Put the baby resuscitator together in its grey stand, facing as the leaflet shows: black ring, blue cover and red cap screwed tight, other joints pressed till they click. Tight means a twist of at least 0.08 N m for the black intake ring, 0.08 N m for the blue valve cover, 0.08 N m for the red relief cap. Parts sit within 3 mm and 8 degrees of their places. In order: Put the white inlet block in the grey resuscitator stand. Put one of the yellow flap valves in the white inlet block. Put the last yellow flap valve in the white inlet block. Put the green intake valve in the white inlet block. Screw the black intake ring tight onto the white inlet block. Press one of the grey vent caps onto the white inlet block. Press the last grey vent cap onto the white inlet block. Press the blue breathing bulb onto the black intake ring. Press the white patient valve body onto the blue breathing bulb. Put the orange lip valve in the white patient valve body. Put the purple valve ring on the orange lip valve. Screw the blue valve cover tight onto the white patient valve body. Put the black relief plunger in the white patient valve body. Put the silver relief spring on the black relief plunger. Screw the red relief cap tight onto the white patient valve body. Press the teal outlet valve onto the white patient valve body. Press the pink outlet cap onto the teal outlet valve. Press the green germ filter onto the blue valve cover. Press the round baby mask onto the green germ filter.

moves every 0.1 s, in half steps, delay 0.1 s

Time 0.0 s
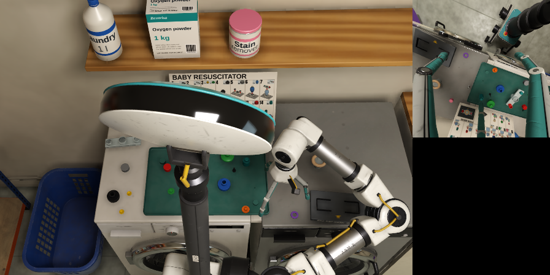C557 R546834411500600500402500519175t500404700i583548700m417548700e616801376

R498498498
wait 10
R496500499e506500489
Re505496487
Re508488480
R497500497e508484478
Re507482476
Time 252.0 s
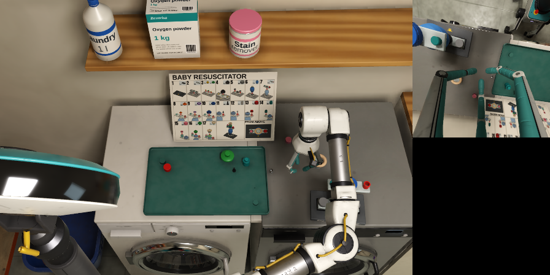C557 R565842439500600500405501533025t500481700i516510699m484510700e572792354

R369562553500422502500
R370562555500422500500
R370562555502420500500
R370562555502420500500
R377562551502424502500
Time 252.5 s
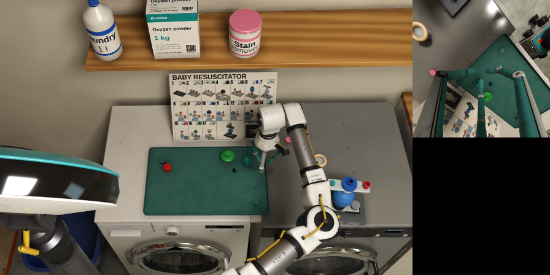C557 R536856452501600499404500471025t500481700i516510699m484510700e562797369

R389564546500432500500
R416568534500448500500
R441570522502466500500
R473560510502484502500
R488544503502494502500
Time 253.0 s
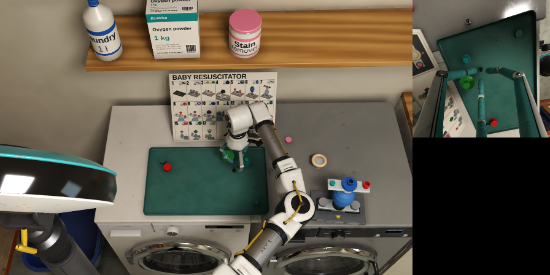C557 R514872462501600499428500431025t500481700i516510699m484510700e550804382

R496524498
hold
hold
hold
R500510496
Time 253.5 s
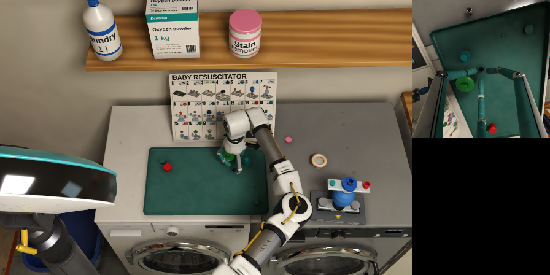C557 R513878463500600500430500429025t500481700i516510699m484510700e549806382

R500522496
R500530496
R498524498
R496514498
hold
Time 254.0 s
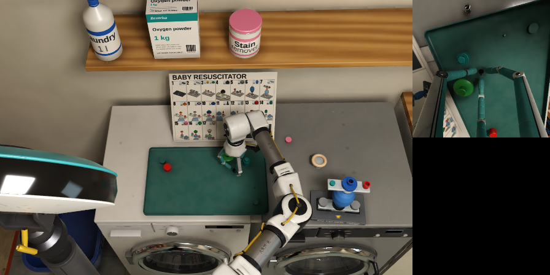C557 R513883463500600500430500429025t500481700i516510699m484510700e549808381

hold
Rt500504500i498499500m503498500
Rt500506500i496498500m505497500
Rt500506500i496498500
Rt500506500i496498501m505497500
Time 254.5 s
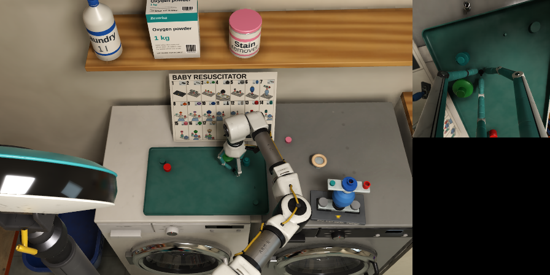C557 R513884463500600500430500429019t500485700i515509699m486508700e549809381

Rt500506500i496498500m505497500
Rt500506500i496497500m505497500
Rt500506500i495497500m505497500
Rt500505500i496497500m505497500
Rt500503499i497498499m503498499
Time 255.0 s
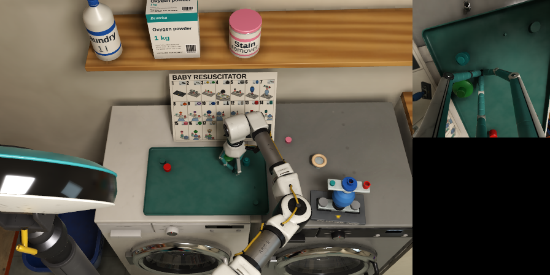C557 R513884463500600500430500429004t500494700i509505700m493504700e549809381

Rt500506497i492495496m508495496
Rt500509495i488493494m511494494
Rt500508496
hold
Rt500507498i489494496
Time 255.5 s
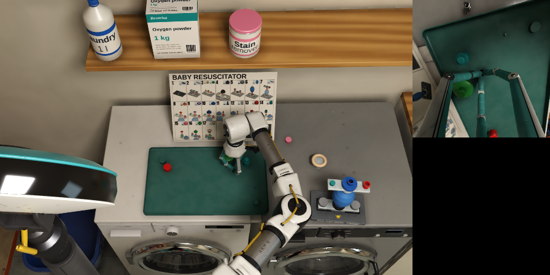C557 R513884463500600500430500429001t500496699i508505699m494503699e549809381

R498494496
R500476496
R502452498
R518420495
R539400491
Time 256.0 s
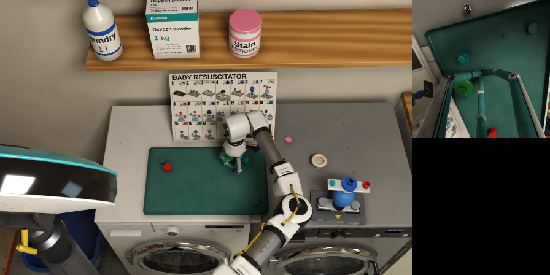C557 R513881463500600500430500429001t500496699i508505700m495503699e549808381

R575400483i489494495m510496496
R603414479
R625428475
R632432472500498500500
R636434472
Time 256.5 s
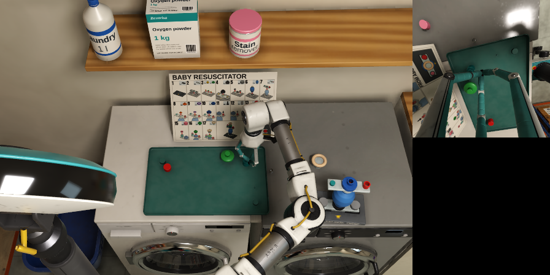C557 R530861459500600500430500429001t500496699i508505699m495503699e557799375

R638434472
R636434472500500498500
R636432472m511497496
R634432472
R636432470
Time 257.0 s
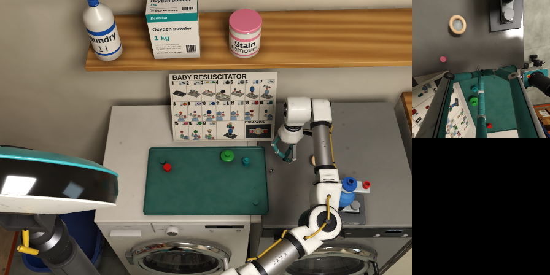C557 R561847454500600500431500428001t500496699i509505699m495503699e565792366

R634434464
R631436457
R626436443
R621438429
R614442414
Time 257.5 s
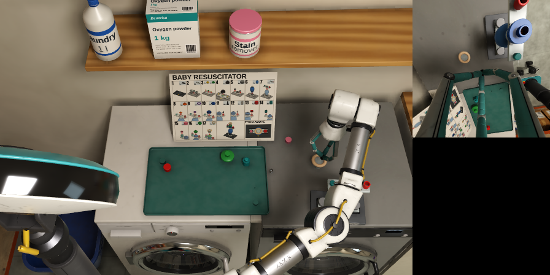C557 R592833445499600500430499428001t500496699i509505699m495504699e567783362

R605446404
R593452403500498498500
R580462412
R563492427
R544522445t500506498i487494495
